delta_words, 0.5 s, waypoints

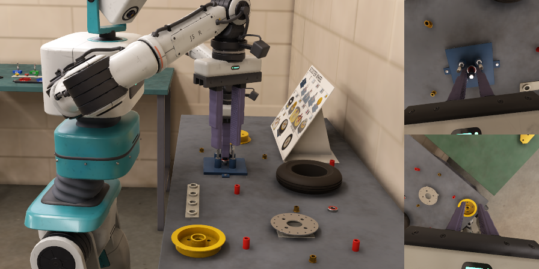R 55 335 1028, 1 100 0, -86 0 -51, 34. L 89 581 1662, 0 100 0, 0 0 -100, 26. Base. Camera 1486, 1 30 95, 100 -2 0

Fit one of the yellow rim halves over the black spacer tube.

R right 0 L right 7 up 77 away 41 ccw 8 open 40 B500500500
